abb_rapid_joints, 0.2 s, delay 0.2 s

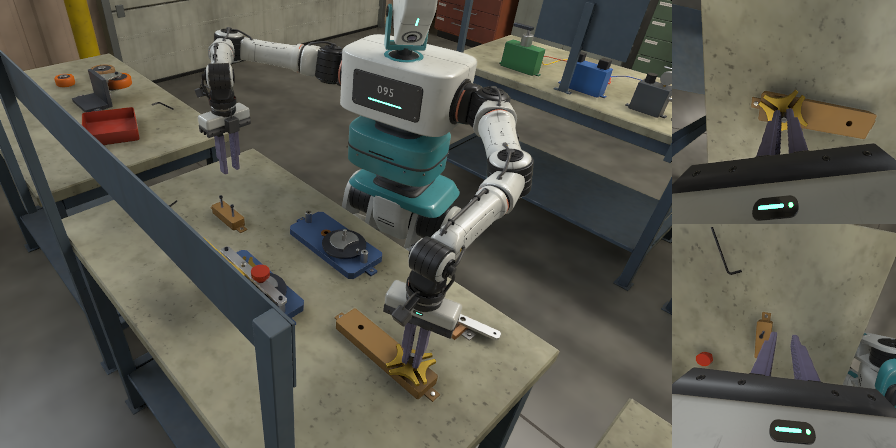R joints 102 69 -94 114 96 -94 -33, 403 -327 128, 0 0 -100, -98 21 0, 27. L joints 92 33 -101 40 99 -84 14, 620 373 57, 0 0 -100, 12 -99 0, 11. Torso joints 374. Base. Camera 1233 588 862, -66 -44 -61, -58 82 3
T_ROB_R: MoveAbsJ [101.5,68.9,-94.4,113.7,96.4,-94.4,-32.9], vmax, fine, tool0;
T_ROB_R: g_MoveTo 26.6;
T_ROB_L: MoveAbsJ [91.6,32.5,-101.2,40.4,98.8,-84.4,14.4], vmax, fine, tool0;
T_ROB_L: g_MoveTo 11.0;
Set_torso [374.2];
Set_base [0.0,0.0,0.0];

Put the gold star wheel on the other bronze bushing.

T_ROB_R: MoveAbsJ [101.6,69.0,-94.4,113.7,96.4,-94.4,-32.8], vmax, fine, tool0;
T_ROB_L: MoveAbsJ [96.8,33.3,-103.8,43.5,101.2,-87.1,15.6], vmax, fine, tool0;
T_ROB_L: g_MoveTo 0.3;
